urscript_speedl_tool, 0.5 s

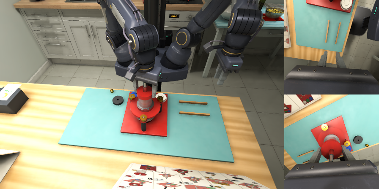R 0 446 429, 0 100 0, -91 0 42, 65. L 296 424 473, 0 100 0, 3 0 100, 28. Base. Camera 1495, -2 73 68, 100 3 0

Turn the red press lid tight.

speedl(in_tool([0.000, -0.001, 0.000, 0.00, 0.00, 2.25]), a=5) # right
rq_move(135) # right
speedl(in_tool([0.000, 0.000, 0.000, 0.00, 0.00, 0.00]), a=5) # left
rq_move(191) # left
set_base([0.000, 0.000, 0.000])
